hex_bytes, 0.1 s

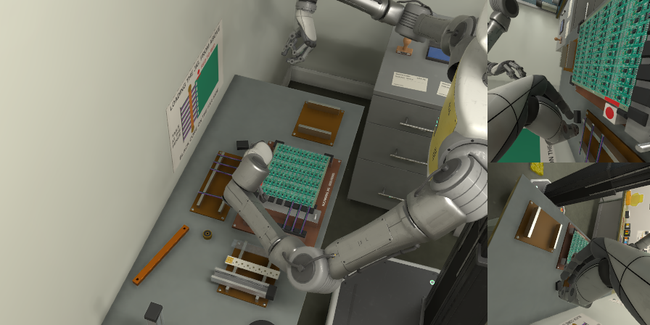R 162 1255 1486, -63 76 -18, 55 28 -79, 13, tips 16 36 135, 25 65 135, 7 65 135, -11 44 71. L 34 1384 1151, -43 76 49, -69 7 -72, 3, tips 16 -37 134, 17 -65 135, 7 -48 80, -11 -44 71. Base. Camera 1465, 1 77 64, 100 -1 0

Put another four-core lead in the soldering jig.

800800800800800800E228008008008008008008008008008008008007BA7D48897707F9750F86800800800800800800800800800800800800800800800
